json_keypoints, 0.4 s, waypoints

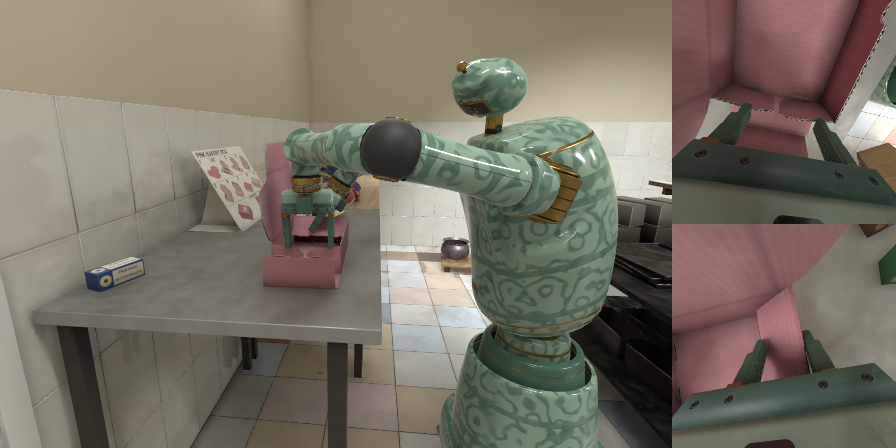R 601 -99 860, 52 2 -86, 1 -100 -1, 50. L 574 140 881, -3 -1 -100, -100 -1 3, 87. Base. Camera 429 941 1131, 10 -96 -25, -99 -11 0
{"right": {"points": [539.1, -101.0, 962.4, 600.9, -64.1, 860.2, 601.6, -134.4, 859.4]}, "left": {"points": [577.7, 140.8, 1001.4, 521.1, 139.2, 882.9, 627.8, 140.3, 880.0]}, "base": [0.0, 0.0, 0.000]}

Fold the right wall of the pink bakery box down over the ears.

{"right": {"points": [543.6, -103.7, 958.4, 605.3, -68.4, 856.2, 605.8, -134.6, 855.1]}, "left": {"points": [582.8, 138.4, 998.6, 525.3, 137.0, 880.6, 631.8, 138.1, 876.8]}, "base": [0.0, -0.1, -0.001]}
